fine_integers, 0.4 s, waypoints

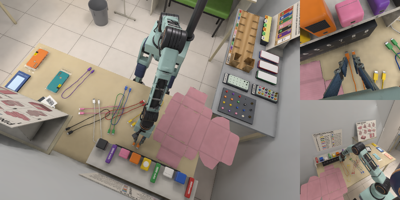R 656 79 55, 34 -5 -94, -11 -99 1, 22. Base. Camera 819 102 1105, -38 -4 -92, -34 93 10
65558,7880,5458,30583,-1735,5453,2154,0,0,0

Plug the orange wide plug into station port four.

66531,9036,4109,30712,-1331,5470,2157,-6,-8,3
